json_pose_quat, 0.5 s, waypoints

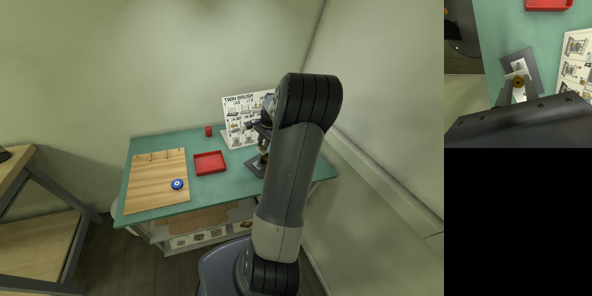R 492 -202 991, -1 0 -100, 97 26 0, 26. Base. Head -16 46. Camera 19 130 1543, 67 -19 -72, -28 -96 0
{"arm": {"position": [0.492, -0.202, 0.991], "rotation": [0.003, -0.608, -0.794, 0.000], "gripper": 0.026}, "base": [0.000, 0.000, 0.000], "head": [-0.279, 0.802]}

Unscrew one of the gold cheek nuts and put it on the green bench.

{"arm": {"position": [0.492, -0.202, 0.994], "rotation": [0.004, -0.430, -0.903, 0.002], "gripper": 0.016}, "head": [-0.282, 0.801]}
